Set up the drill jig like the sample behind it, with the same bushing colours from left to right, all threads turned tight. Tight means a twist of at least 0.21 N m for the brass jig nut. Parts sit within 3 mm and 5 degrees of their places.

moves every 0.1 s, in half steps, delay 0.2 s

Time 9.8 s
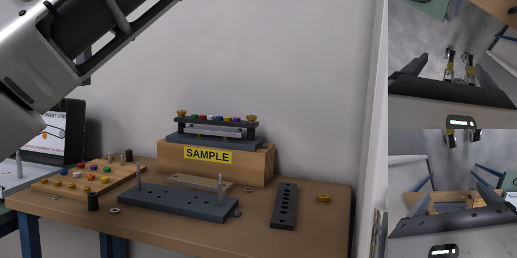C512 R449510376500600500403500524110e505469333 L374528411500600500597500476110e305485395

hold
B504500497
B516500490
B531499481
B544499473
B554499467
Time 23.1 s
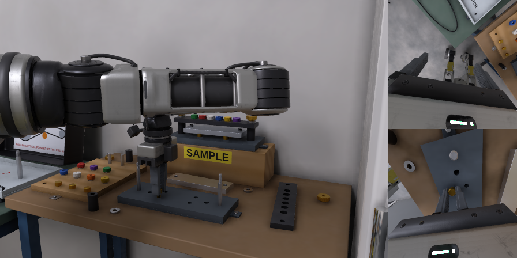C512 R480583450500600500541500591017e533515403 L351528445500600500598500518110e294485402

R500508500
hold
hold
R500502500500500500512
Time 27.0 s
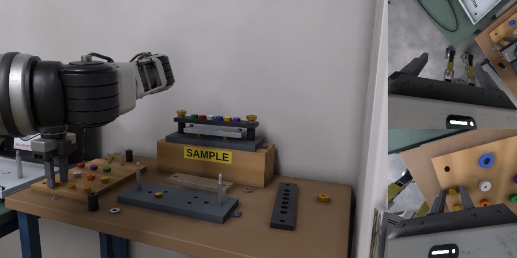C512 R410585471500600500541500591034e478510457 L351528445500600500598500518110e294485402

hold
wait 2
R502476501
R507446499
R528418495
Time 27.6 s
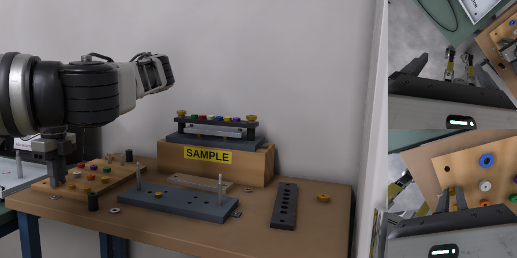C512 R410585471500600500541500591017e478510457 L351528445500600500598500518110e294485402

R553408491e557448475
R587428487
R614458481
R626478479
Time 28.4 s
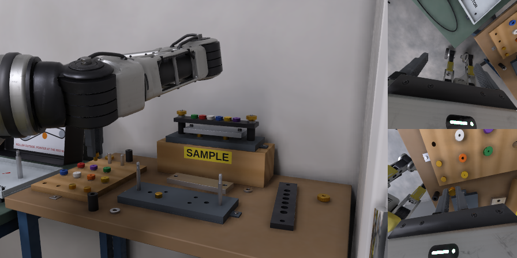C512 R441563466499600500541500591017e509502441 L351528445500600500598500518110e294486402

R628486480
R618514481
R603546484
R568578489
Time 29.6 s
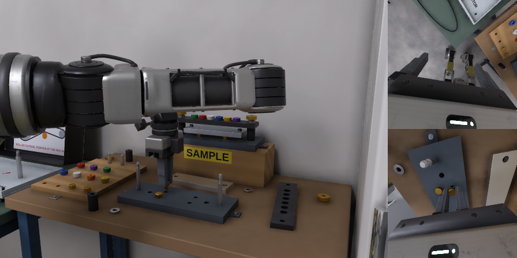C512 R484580459500600500541500591017e532515407 L351528445500600500598500518110e294486402

R500502500
R500504500
R500508500
R499510502
R500512500
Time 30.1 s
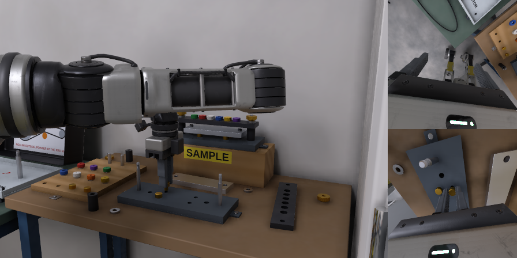C512 R484581459500600500541500591017e532515407 L351528445500600500598500518110e294486402

R498512499
R500514500
R500512500
R500508500
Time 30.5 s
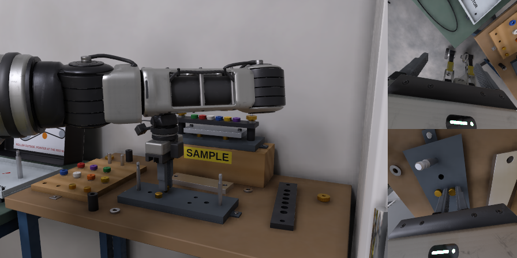C512 R484583459500600499541501591017e532515407 L351528445500600500598500518110e294486402

R500504500
hold
hold
R500502500500500500512
hold
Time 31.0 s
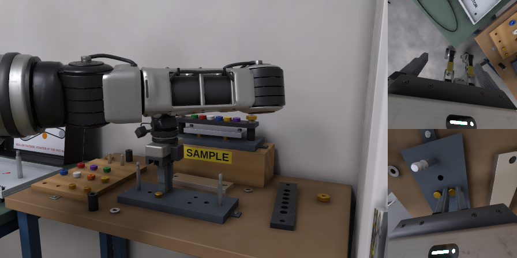C512 R484585459500600500541500591017e532515407 L351528445500600500598500518110e294485402

hold
hold
R500488500
R500468500
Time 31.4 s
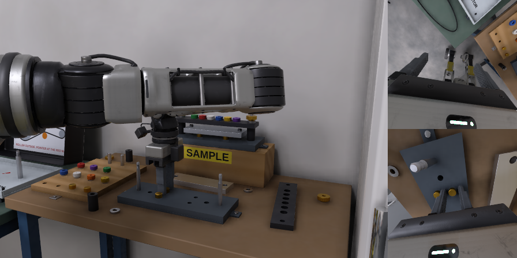C512 R484585459500600499541501591029e532515407 L351528445500600500598500518110e294486402

R496438500502500501505
R490408501
R473400503
R442418506498500499500e481468551 Le500498500
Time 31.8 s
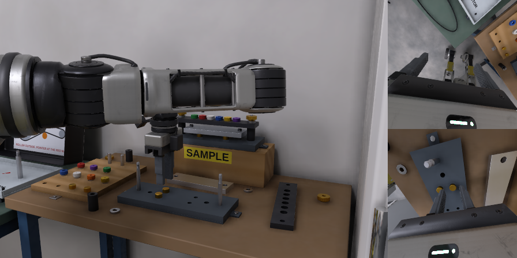C512 R483576459499600500541500591034e532514406 L351528445500600500598500518110e294486402

R415454510
R396496513
R388528513
R383538513
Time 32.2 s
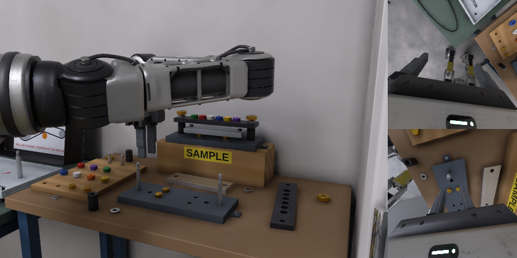C512 R472561460500600500541500591034e529509415 L351528445500600500598500518110e294485402

R383540513e417484596
R382540515e409488589
R387538515
R395538512
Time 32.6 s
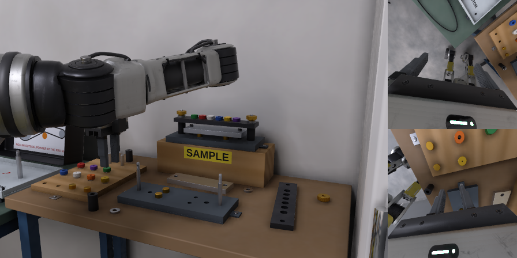C512 R445569463500600499541500591034e514505436 L351528445500600500598500518110e294485402

R415534510
R442530506
R468522505502502501500
R487512502
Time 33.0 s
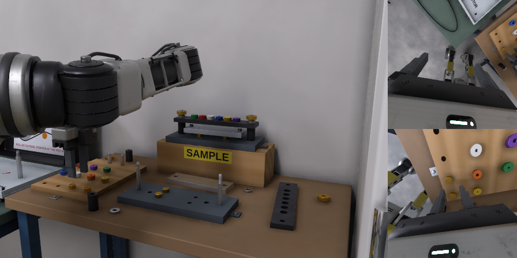C512 R426576465501600499541500591034e495506451 L351528445500600500598500518110e294485402

hold
hold
R498512499
R498522499
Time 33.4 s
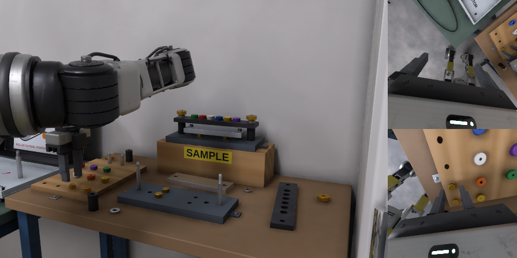C512 R422579466500600500542500591034e491507453 L351528445500600500598500518110e294485402

R498526499
R500522500
R500516500
R500508500
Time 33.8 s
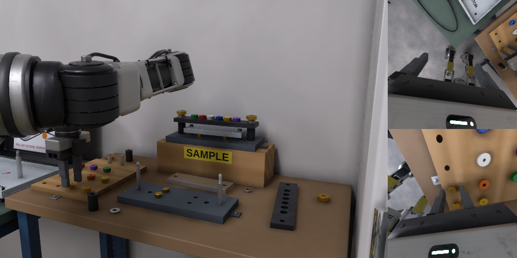C512 R422583466500600500542500591034e490509453 L351528445500600500598500518110e294485402

hold
hold
R500500500500500500466
hold
hold
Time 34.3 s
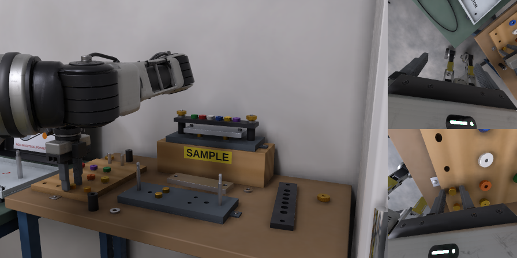C512 R422585466500600500542500591034e490510453 L351528445500600500598500518110e294485402

hold
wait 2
R500478500
R505452498
R526426494e531456481
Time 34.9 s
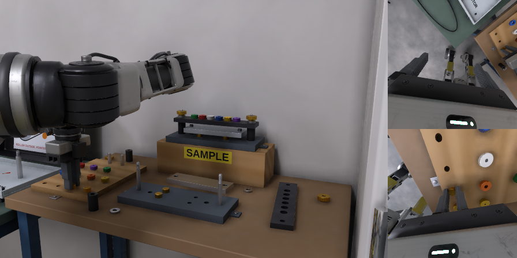C512 R422585466500600500542500591017e490510453 L351528445500600500598500518110e294485402

R550416484e555456467
R583442475e584478448
R607478468e600502432
R619500463e604514416
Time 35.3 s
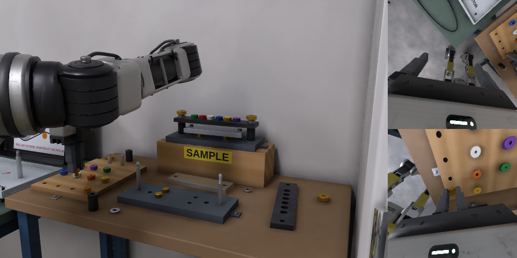C512 R427571464500600500542500591017e497503449 L351528445500600500598500518110e294485402

R621504464
R621506464
R621506464
R621506464
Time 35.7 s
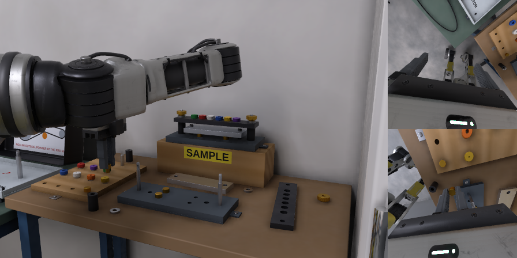C512 R451568457499600500542500591017e518505432 L351528445500600500598500518110e294485402

R619506463
R621508464
R618512465
R602528469e507538389
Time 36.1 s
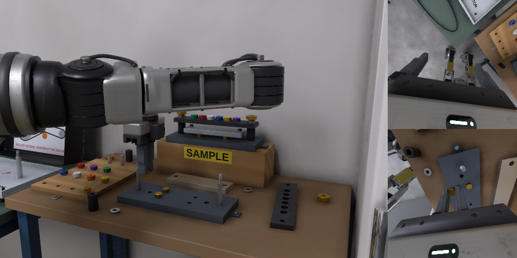C512 R476569449499600500542500591017e533514404 L351528445500600500598500518110e294485402

R580542476
R545546489
R519540495
R503522499
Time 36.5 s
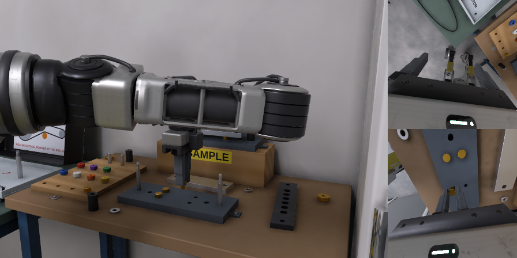C512 R495574443499600500542500591017e535521381 L351528445500600500598500518110e294485402

hold
R500500500
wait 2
R500502500
R499506502
R499508502
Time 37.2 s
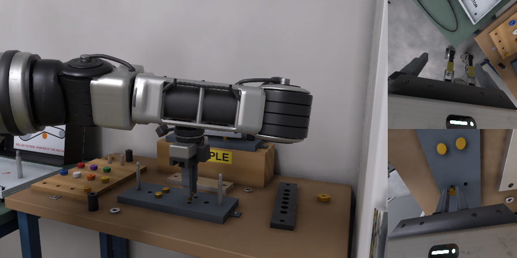C512 R499580442500600500542500591017e535521379 L351528445500600500598500518110e294485402

R500510500
R501512498
R500512500
R500512500
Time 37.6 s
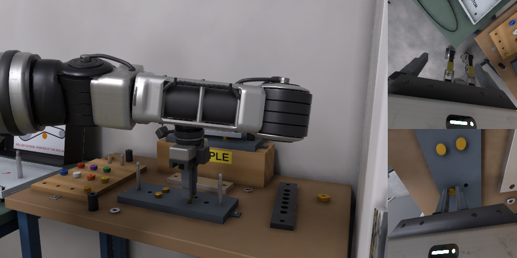C512 R499581442500600500542500591017e535521380 L351528445500600500598500518110e294485402

R500510500
R500510500
hold
hold
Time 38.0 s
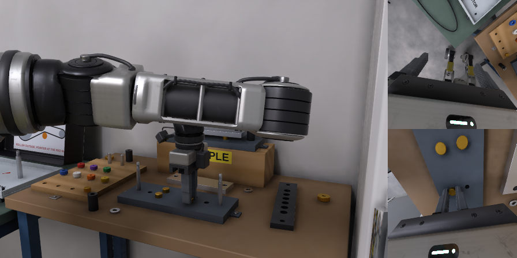C512 R499584442500600500542500591017e535521380 L351528445500600500598500518110e294485402

R500502500500500500512
hold
hold
R499482502
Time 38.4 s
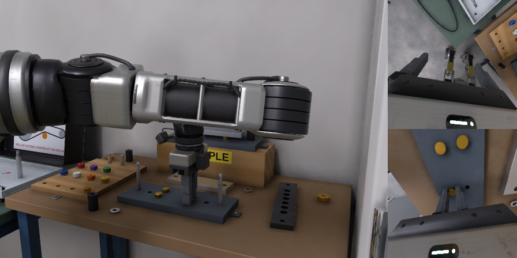C512 R499585442500600500542500591027e535520380 L351528445500600500598500518110e294485402

R497456501500500500505
R484426505e500504512
R462404511e503502536
R429420520
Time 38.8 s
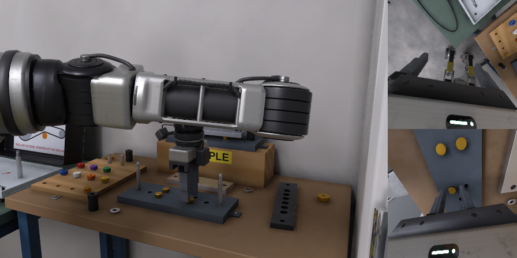C512 R499582442500600500542500591034e535520380 L351528445500600500598500518110e294485402

R398456528
R379484533
R373494535
R371498534
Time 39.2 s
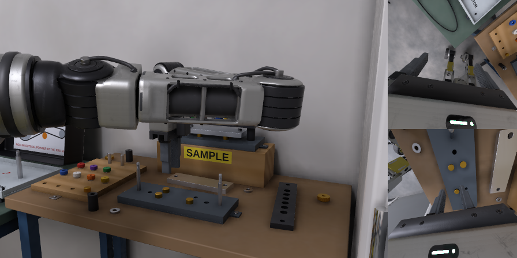C512 R485565446500600500542500591034e535517394 L351528445500600500598500518110e294485402

R370500536
R372502537501500503500e412458625
R373504535e405462610
R392526529
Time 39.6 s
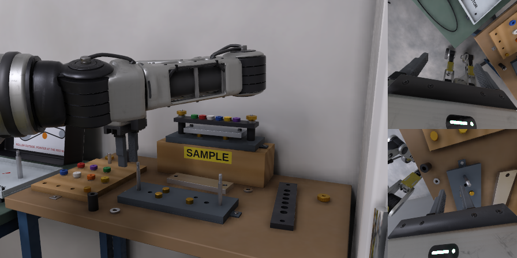C512 R462564452501600500542500591034e524507424 L351528445500600500598500518110e294485402

R416558524
R450570516
R480560507
R496538503
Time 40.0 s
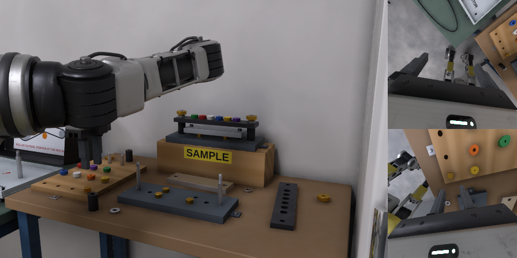C512 R436570459500600500542500591034e505503444 L351528445500600500598500518110e294485402

R499516502
hold
hold
R502512501
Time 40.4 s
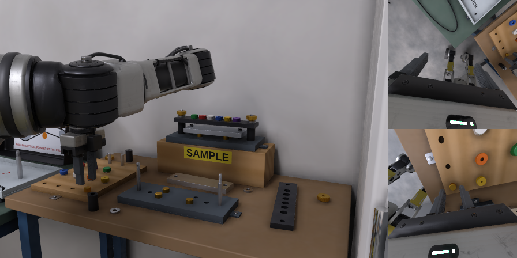C512 R433579460500600500542500591034e502507447 L351528445500600500598500518110e294485402

R502524501
R500528500
R500522500
R500514500
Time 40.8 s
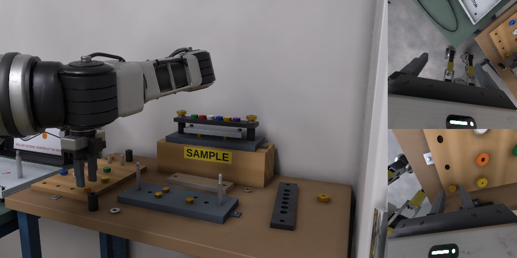C512 R433581460500600500542500591034e502509447 L351528445500600500598500518110e294485402

R500508500
hold
hold
R499500502500500500466
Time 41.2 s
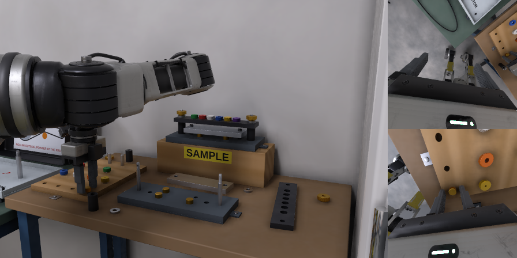C512 R433585460500600500542500591034e501510447 L351528445500600500598500518110e294485402

hold
R500500500
hold
hold
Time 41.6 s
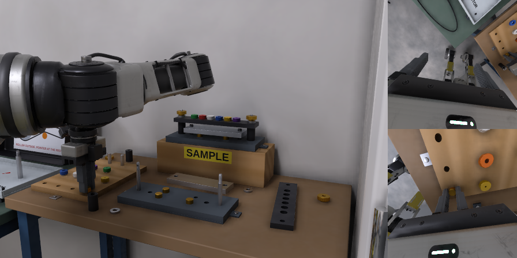C512 R433585461500600500542500591017e501510447 L351528445500600500598500518110e294485402

hold
R500476500
R503450499
R510418499e516456484
R523400496e525456475
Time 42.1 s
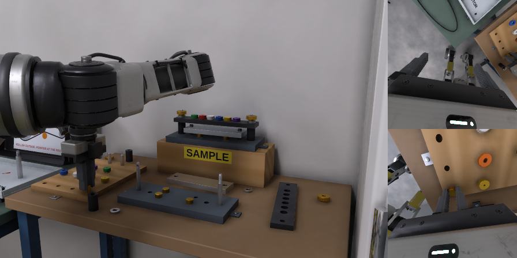C512 R433582460500600500542500591017e502510447 L351528445500600500598500518110e294485402

R552412492e550470455
R586442486e574492433
R610478483e587514413
R619502484
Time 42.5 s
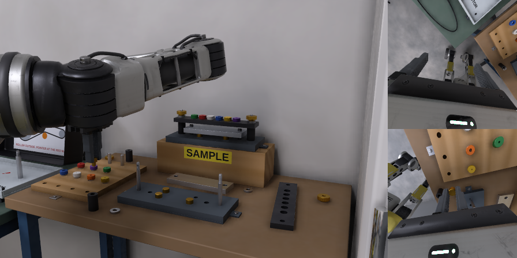C512 R439565460500600501542500591017e508502441 L351528445500600500598500518110e294485402

R622514483
R622514483
R623516481
R623516481
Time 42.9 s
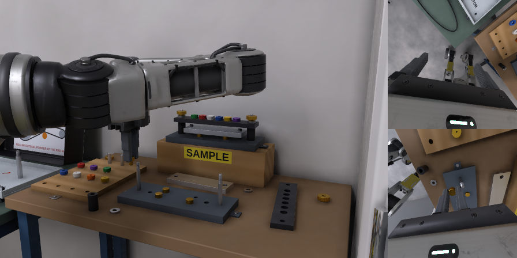C512 R466563456499600500542500591017e526507421 L351528445500600500598500518110e294485402

R622518483
R616524484
R591546489e504528431
R561564493e502518455
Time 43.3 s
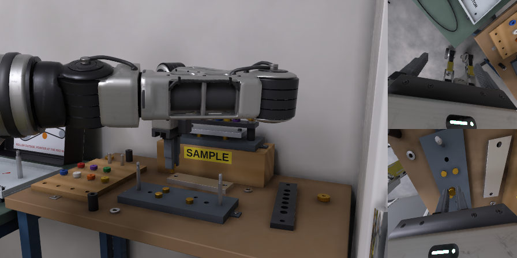C512 R492567452499600500542500591017e535516396 L351528445500600500598500518110e294485402

R530560496
R511542497
R502520501
hold
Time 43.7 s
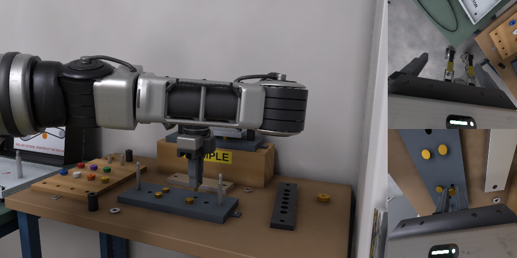C512 R503579450500600500542500591017e535520385 L351528445500600500598500518110e294485402

hold
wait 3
R497502501
R497506501
R500508500
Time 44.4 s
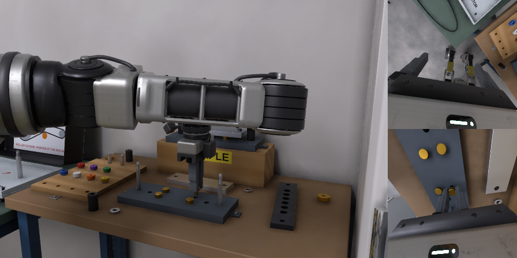C512 R503580450500600500542500591017e535520386 L351528445500600500598500518110e294485402

R500510500
R500512500
R500512500
R500514500
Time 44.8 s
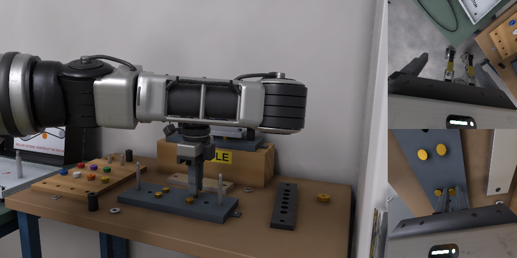C512 R503582450500600500542500591017e535519386 L351528445500600500598500518110e294485402

R500520500
R502500501
hold
hold
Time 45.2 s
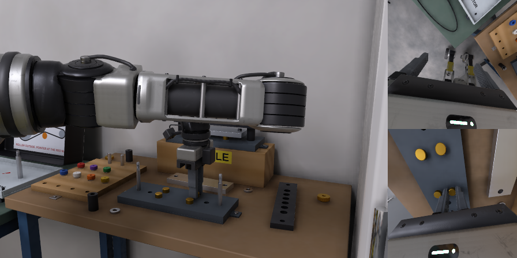C512 R503585450500600500542500591017e535519386 L351528445500600500598500518110e294485402

R499500502
hold
hold
R500492500
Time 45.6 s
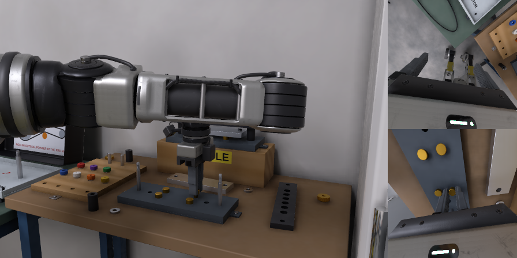C512 R503582450500600500542500591017e535519386 L351528445500600500598500518110e294485402

R500486500
R500488500
hold
hold
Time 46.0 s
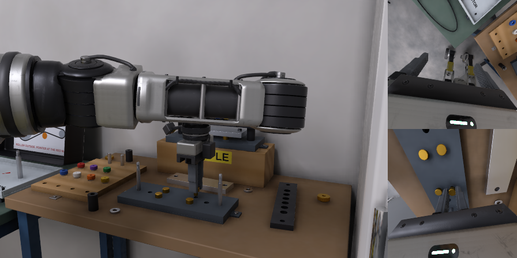C512 R503581450500600500542500591017e535519386 L351528445500600500598500518110e294485402

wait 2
R501504498
R501508498
R501510498
R500510500
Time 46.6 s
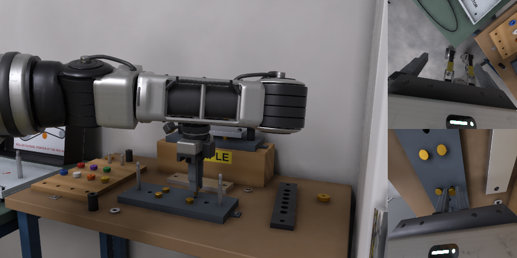C512 R503580450500600500542500591017e535519386 L351528445500600500598500518110e294485402

R500510500
R500512500
R500512500
R500512500
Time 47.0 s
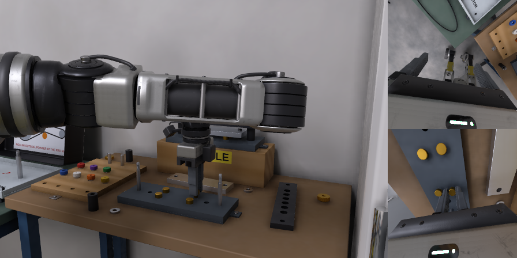C512 R503582450500600500542500591017e535519386 L351528445500600500598500518110e294485402

hold
R500504500
hold
hold
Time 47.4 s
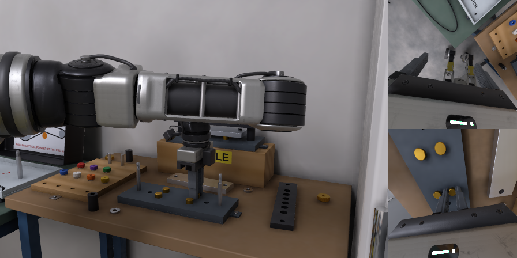C512 R503585450500600500542500591017e535519386 L351528445500600500598500518110e294485402

R500502500498500499512
hold
hold
hold
R499492502
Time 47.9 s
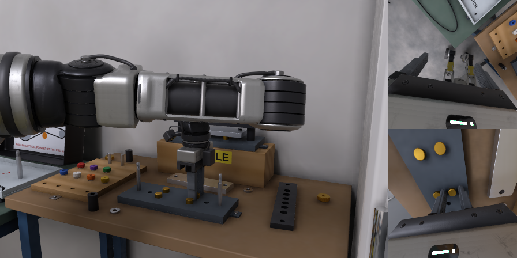C512 R503585450500600499542501591029e535519387 L351528445500600500598500518110e294485402

R495472504
R481454517
R454452545
R427462574
R414478589500500500500
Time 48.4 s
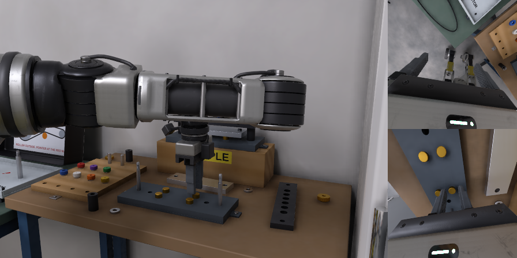C512 R501580451500600500542500591029e535518388 L351528445500600500598500518110e294485402

R410490592
R408494591e446466621
R407494593e433464616
R407494593
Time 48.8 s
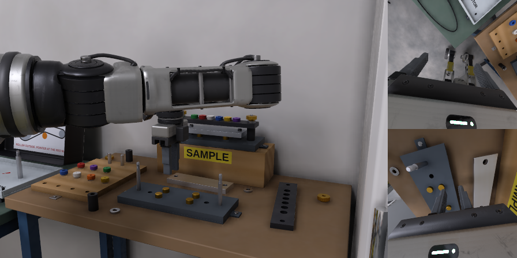C512 R485574469500600499542501591029e530512414 L351528445500600500598500518110e294485402

R407494593
R407494593
R410494592
R410494592
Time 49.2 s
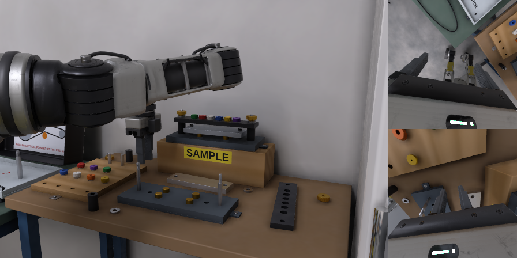C512 R465573488500600499542501591029e513506437 L351528445500600500598500518110e294485402

R411494590
R416496586
R426500576
R447508555
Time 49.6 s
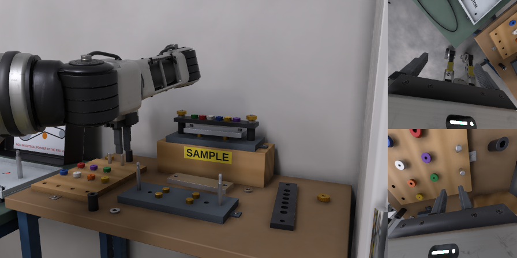C512 R446572508500600499542501591029e490507453 L351528445500600500598500518110e294485402

R470510534
R489506517
hold
hold
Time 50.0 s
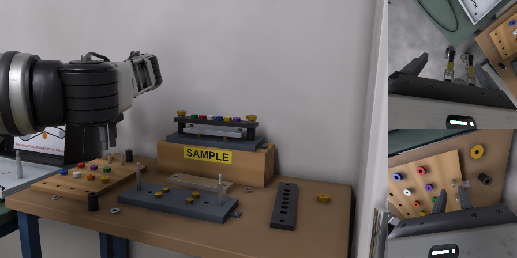C512 R433573520500600499542501591029e470510459 L351528445500600500598500518110e294485402

hold
hold
R502500501
hold
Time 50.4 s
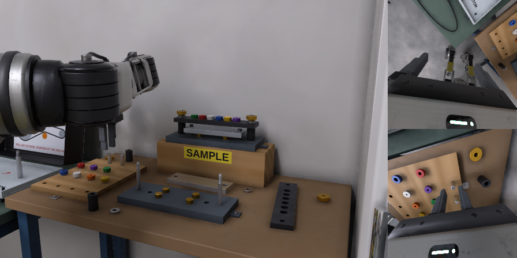C512 R433573521500600500542500591029e469511459 L351528445500600500598500518110e294485402

R502500501
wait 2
R499516502
R497534501
R497540501
R498534499
